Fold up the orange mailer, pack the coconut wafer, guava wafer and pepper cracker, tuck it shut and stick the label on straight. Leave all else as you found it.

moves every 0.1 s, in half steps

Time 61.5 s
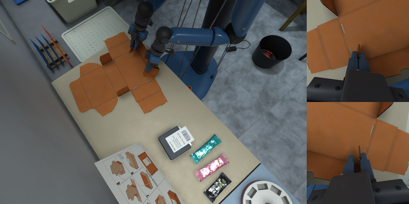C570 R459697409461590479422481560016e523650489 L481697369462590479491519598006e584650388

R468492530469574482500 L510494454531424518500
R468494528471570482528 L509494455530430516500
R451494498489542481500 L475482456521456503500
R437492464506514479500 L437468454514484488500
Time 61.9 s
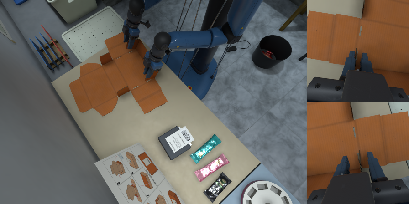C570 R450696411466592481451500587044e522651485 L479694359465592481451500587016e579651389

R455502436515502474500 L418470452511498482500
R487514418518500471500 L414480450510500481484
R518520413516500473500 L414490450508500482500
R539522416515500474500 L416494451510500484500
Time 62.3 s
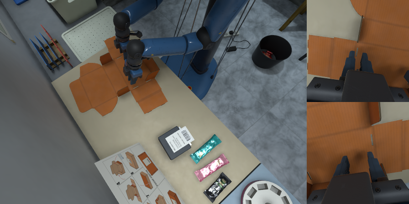C570 R448700393486599493452500588044e505648464 L459691348479597488451500587016e551648381

R547524417513498475500 L417496453510500484500
R544522422512498477500 L417498453510500484500
R526514454508500485500 L422500456508500485500
L428500459507500486500
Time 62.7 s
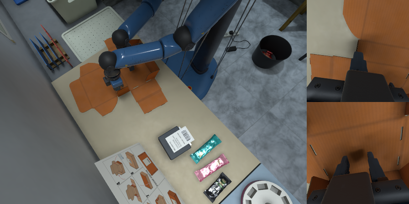C570 R455704380500600501452499587044e498642448 L441691338491599495451500587000e525636370

R500500500 L448498471505500490500
L480496489
L500498500500500500500
hold
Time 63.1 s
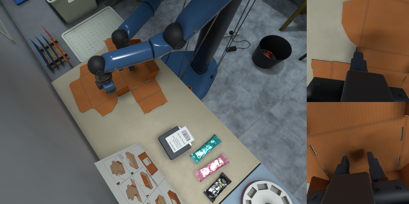C570 R455703380500600500451500587044e498642448 L437690336494600497451500587000e515627366

hold
hold
hold
R497502500 L498502501
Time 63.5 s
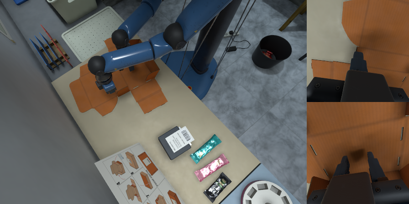C570 R455704380500600500451500587044e498642448 L437690335494600496451500587000e515627366

hold
R499500498
hold
hold
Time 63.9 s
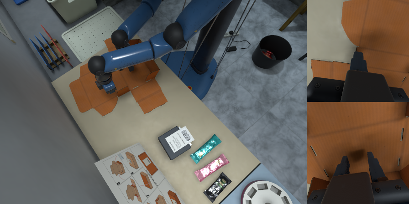C570 R455704380500600500451500587044e497642448 L437691336494600496451500587000e515627366

R496528498 L497530497
R493556498 L495562497
R494558500 L495572497
R497542500 L495564497
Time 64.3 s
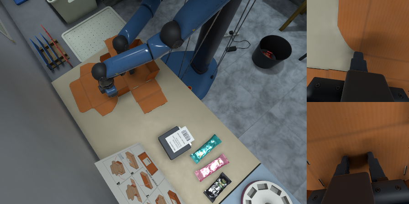C570 R454712380500600500451500587044e496641446 L436703335495600497451500587000e512624364

R500500500500500500500 L500496500500500500500
hold
hold
hold
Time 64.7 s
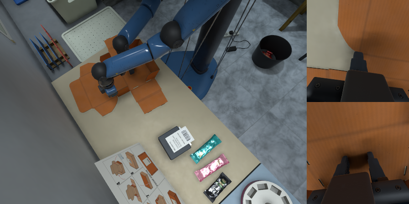C570 R454712380500600500451500587044e496641446 L436701335494600497451500587000e512624364

hold
R500510500 L499520498
R500520500498500501500 L499536498
L505518503500500503500
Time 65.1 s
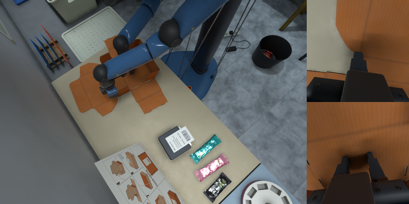C570 R454712380499600500451500587044e496641446 L436705335494600496451500587000e510622364

L511492506497500505500
R500522503 L516474510495500507500
L525466513495500510500
L535464520495500510500
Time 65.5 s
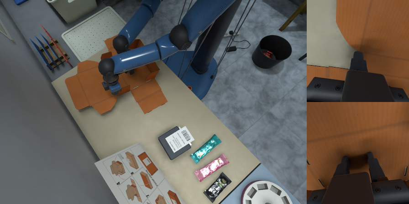C570 R454712380500600500451500587044e496641446 L439698337486599492451500587000e520632368

L544466526495500510500
L552476529495500510500
L554486532495500510500
L556496531494500511500
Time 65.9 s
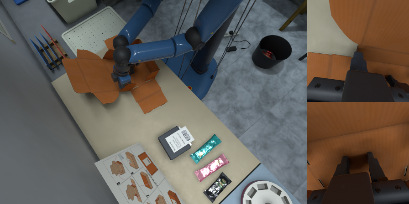C570 R454712380500600500451500587044e496641446 L450691343475596486451500587000e537643375

L556506531494500511500
L552516529494500508500
L544522526495500507500
L533524519498500507500
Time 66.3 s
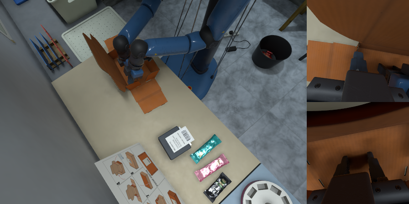C570 R454712380500600500451500587044e496641446 L460692349467593481451500587000e553649381

R501518502 L522522513498500504500
R501506502 L511516506498500501500
R501488504500500500500
R497456521495500510500
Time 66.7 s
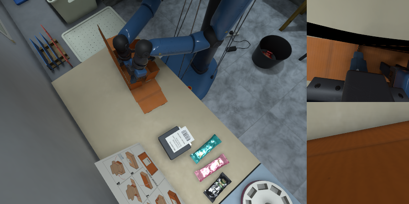C570 R454710380499600499451500587044e497642447 L462694350466592480451500587000e559650383

R494426539487500522500
R489422560484500527500
R477432581482500531500
R466456595482500534500
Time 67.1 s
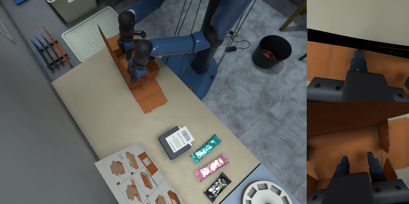C570 R450694395477596487451501587044e507649465 L462694350466592480451500587000e559650383

R459490602482500534500
R468534586488500526500
R495582552495500512500
R503592519498500504500
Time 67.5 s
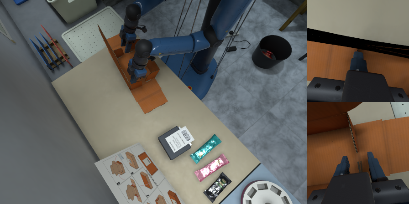C570 R446705410464591479451500587044e519651482 L462694350466592480451501587000e559650383

R486556493
R469522479498500504463
R463522479497500508500 L500506500
R471522485497500508460
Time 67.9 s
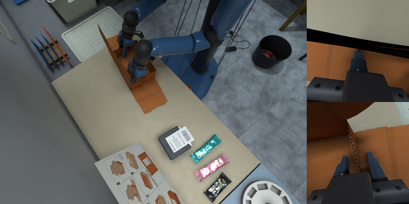C570 R440709406461589478451500587041e516651479 L462694350466592480451500587000e559650383

R488518495
R500512500498500504467
hold
hold
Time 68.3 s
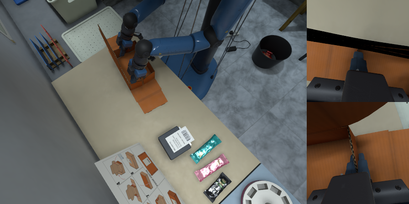C570 R439710405460589478451500587007e515651477 L462694350466592480451500587000e559650383

R503512503
L500498500
L499484498
L511478482505500496500
L543490452509500486500
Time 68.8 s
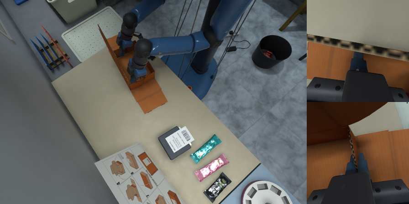C570 R439710405460589477451500587007e515651477 L464691349467593482451500587000e558650383

L569510430511500480500
L576524423512500477500
L576534426513500475500
L573542429513500475500
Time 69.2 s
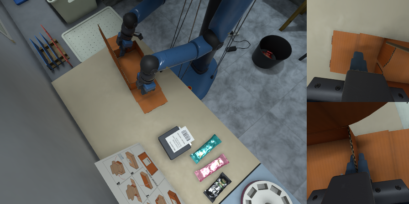C570 R439710405460589477451500587007e515651477 L480695332483598491451500587000e558649378

L569546430512500477500
L569548430512500477500
L555538442510500481500
L528520471
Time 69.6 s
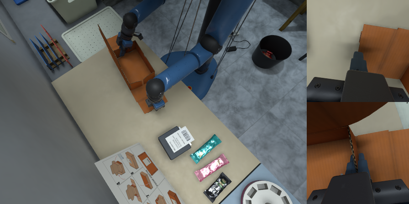C570 R439710405460589477451500587007e515651478 L494705318499600500451499587000e554648371

hold
L498500501499500498500
L498498501
hold
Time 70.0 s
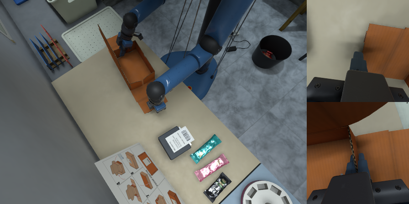C570 R439710405460589477451500587007e515651477 L495706317500600500451500587000e554647371

R501514504 L500510500
R501520504 L500530500
R501522504 L500538497
L499532498
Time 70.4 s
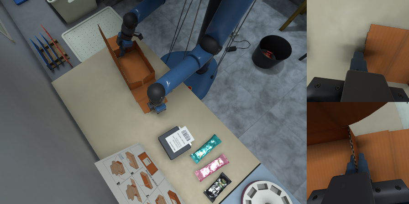C570 R439710405460589477451500587007e515651477 L495711317500600500451500587000e554647370

L494518502
L489508515
L488502516
L492498512
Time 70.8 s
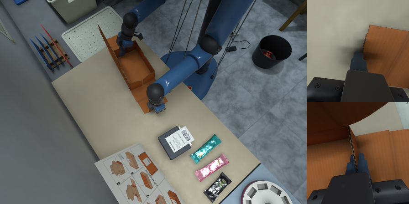C570 R439710405460589477451500587007e515651477 L494713318500600499451501587000e554647371

L492494509
L494488508503502500500
L492480509
L492472512
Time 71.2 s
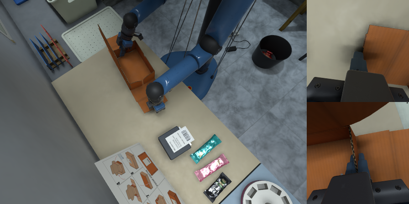C570 R439710405459589477451500587007e515651477 L494710318501600499451501587000e554647371

L490464516
L487456522
L482454531
L476456542
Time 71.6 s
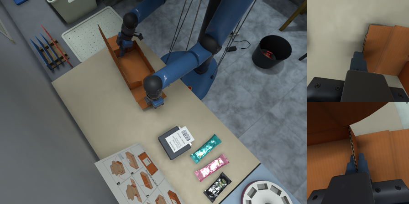C570 R439710405459589477451500587007e515651477 L492701322500600499451501587000e553648372

L471464552
L466478559
L463496564
L461512568
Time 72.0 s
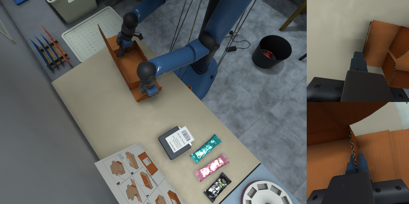C570 R439710405459589477451500587007e515651477 L485694334500600499451501587000e552648375

L477512538
L512490477
L539482429505500503500
L546506413516500510500
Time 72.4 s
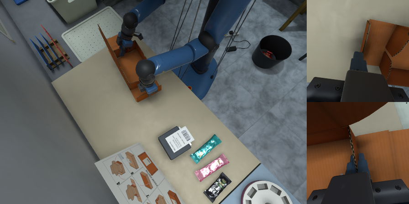C570 R438710405459588477451500587007e515651478 L487692331499600501452498587000e552648374

L541544422529500515500
L528576447537500521500
L509580479542500524500
L486560520545500524500
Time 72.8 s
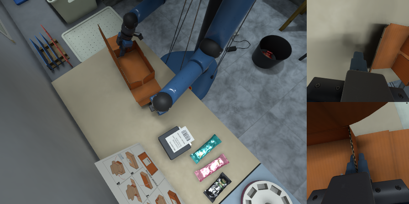C570 R438710405459588477451500587007e515651478 L493706320485595529454468583000e553646364

L469536550546500526500
L464520563545500527500
L466508556538500523500
L476498537525500513500
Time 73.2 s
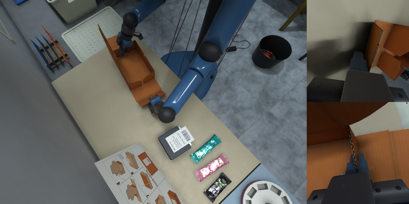C570 R438710405459588477451500587007e515651478 L487711331469576557464435566000e551644359

L484484522511500506500
L490466516
L487450519500500500540
L482444529502500499540
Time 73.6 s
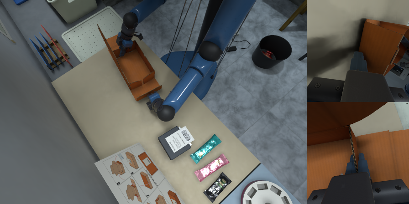C570 R438710405459588476451500587007e516651478 L485704335466572561465431563000e552645361

R504524505 L478448535502500499540
L476460539500500500540
L474474541500500500540
L473488542501500502540
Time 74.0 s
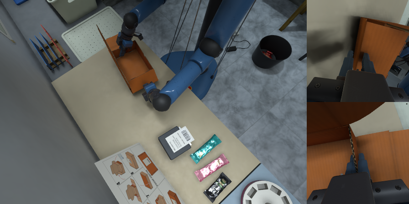C570 R438710405459588477451500587007e516651478 L480695344467572560465431563030e553647367

L471496543501500502532
L473496548
L469496550497500497500
L469498550492500494500
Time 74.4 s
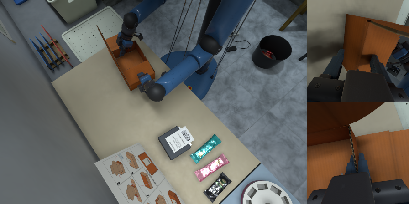C570 R438710405459588477451500587007e516651478 L474694354467573560465432564062e554648371

L474504541482500489484
L484516522470500484500
L492524507463500479500
L497530500462500477500
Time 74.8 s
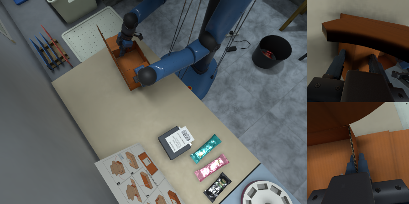C570 R438710405459588477451500587007e516651478 L471696360476587543458451576049e553648376

L499532498463502479495
L500532497466500479500
L500532497469500482460
L500530494471500485460
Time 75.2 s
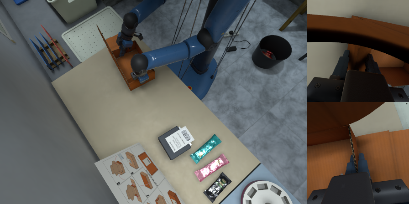C570 R438710405459588477451500587007e516651478 L472702359491598517452481586033e551648378

L496532495475500487490
L491536492481500487490
L488540489486500491492
L492540488493500495493
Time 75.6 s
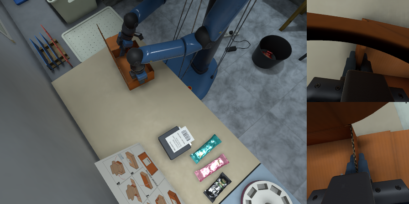C570 R439710405459588478452500588007e515651477 L472704356499600500452500588017e548647379

L495536488500500497491
L498514491503500500485
L498512494500498500500
L498512494
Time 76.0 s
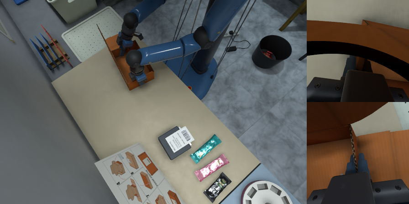C570 R439710406459588478452500588007e515651478 L471707356500600500452500588013e547647379

hold
hold
hold
hold
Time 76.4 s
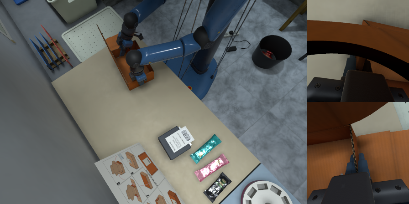C570 R439710406459588478452500588007e515651478 L471707356500600500452500588012e547647379

hold
hold
hold
hold
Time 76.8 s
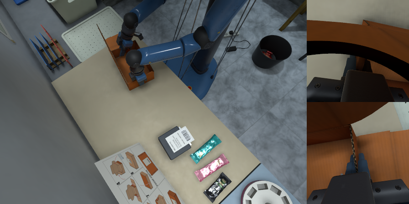C570 R439710406459588478452500588007e515651477 L471707356500600500452500588012e547647379

R501522502500498500507 L493510492487498522507
L488510492473498542500
L488512492468498552500
L491516492469498550507
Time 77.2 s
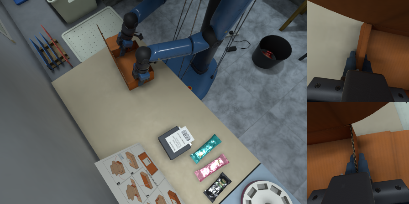C570 R439710405459588477451500587007e516651478 L469707354475596486452500588013e560650384

R501522502 L496526495479498531500
L502534499
R501520502 L502538499
R501516502498500501515 L502540499
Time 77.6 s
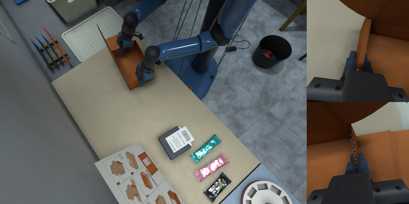C570 R439710405459588477451500587007e515651477 L469709354463590478452501588014e567651386

L500538500
L500536500497500503507
hold
R500512503
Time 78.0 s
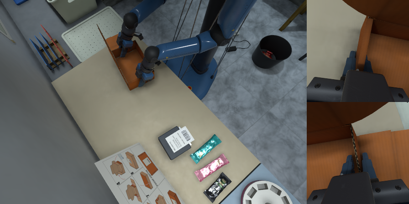C570 R439710405460589477451500587022e515651477 L469710354464591479452501588014e567651386

R500496503
R501476504500500503500 L502532499497500503510
R505454503 L500532500497500503503
R512442505 L499530498
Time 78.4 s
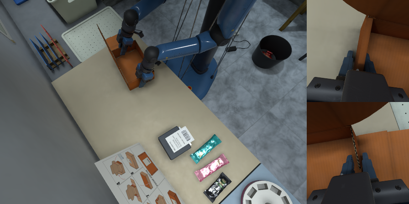C570 R440705407459588477451500587022e517651479 L469710354464591479452501588024e567651386

R515438508
R510442515502500499497
R495458528505500490500
R480478544510500484500 L499528498495498504497
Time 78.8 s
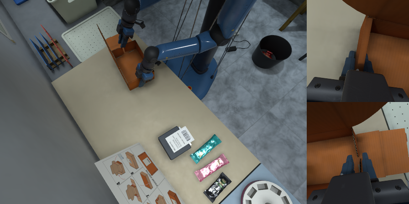C570 R443692411461589478451500587019e519651481 L469710354464591480452501588017e567651386

R469496553513500478497 L499516498
R463506556514502477500 L499502496495498507497
R465518557514502477497 L510498475
R469524556513500475500 L523500453495498504497
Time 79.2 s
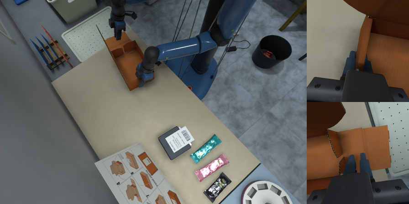C570 R436693423476596487452500587013e513651477 L470710352464591479452501588014e568651386

R474532549513500475497 L532502443
R477542544514502477500 L532504446497500503500
R479550540514502480497 L520512465
R481550533513500481500 L507520486496500501500
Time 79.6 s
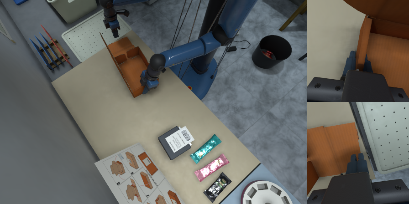C570 R431701434494600497452500588005e504649473 L475710343463590478451501587014e570651386

R487532519508500488497 L502520496
R494512505
R499502498
hold
